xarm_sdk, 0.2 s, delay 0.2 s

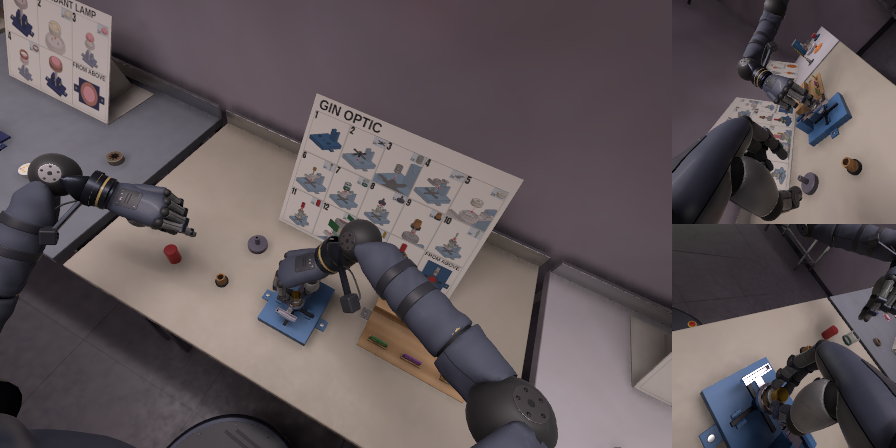R 453 65 973, 0 -1 -100, -56 83 -1, 10, tips 15 33 124, 24 58 125, 6 59 125, -10 41 61, -21 40 55. L 408 325 1032, 38 -31 -87, -21 89 -41, 22, tips 15 -21 124, 15 -73 125, 7 -43 74, -10 -40 66, -22 -39 59. Camera 216 -89 1647, 53 22 -82, 53 -84 12
right.set_servo_cartesian([453.5, 64.8, 972.7, -179.2, -0.4, -145.9])
right.set_gripper_position(90)
right.move_thumb(14.6, 33.3, 123.8)
right.move_index(24.2, 58.0, 125.1)
right.move_middle(6.5, 59.0, 125.4)
right.move_ring(-9.8, 40.5, 60.7)
right.move_little(-20.6, 40.0, 54.7)
left.set_servo_cartesian([408.5, 324.8, 1031.6, -155.0, 15.7, -159.8])
left.set_gripper_position(195)
left.move_thumb(14.5, -21.1, 124.0)
left.move_index(14.9, -72.9, 125.4)
left.move_middle(6.5, -43.3, 73.7)
left.move_ring(-9.5, -40.5, 66.0)
left.move_little(-21.7, -39.5, 59.4)

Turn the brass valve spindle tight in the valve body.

right.set_servo_cartesian([452.3, 64.2, 972.6, -179.7, 0.2, -184.4])
right.set_gripper_position(0)
right.move_thumb(16.5, 42.4, 121.0)
right.move_index(23.1, 53.3, 123.6)
right.move_middle(5.4, 52.9, 122.4)
right.move_ring(-9.8, 41.5, 57.1)
right.move_little(-20.7, 39.9, 52.5)
left.set_servo_cartesian([408.5, 324.7, 1032.0, -155.1, 15.7, -159.8])
left.set_gripper_position(194)
left.move_thumb(14.7, -21.8, 124.1)
left.move_index(14.8, -73.0, 125.4)
left.move_middle(6.5, -43.5, 72.9)
left.move_little(-21.6, -39.5, 59.5)
